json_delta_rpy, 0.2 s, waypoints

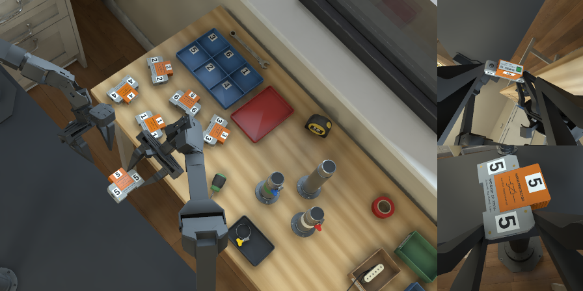R 222 -43 86, -85 7 -53, 1 99 12, 47. L 189 52 141, -16 -69 -70, 96 7 -29, 58. Camera -3 -383 1352, 33 19 -93, 71 -70 11

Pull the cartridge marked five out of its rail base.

{"right": {"rotation": {"roll": -0.1, "pitch": 0.1, "yaw": 0.0}, "grip": 0.56}, "left": {"position": {"x": 0.0, "y": -0.2, "z": -0.7}, "grip": 0.84}}
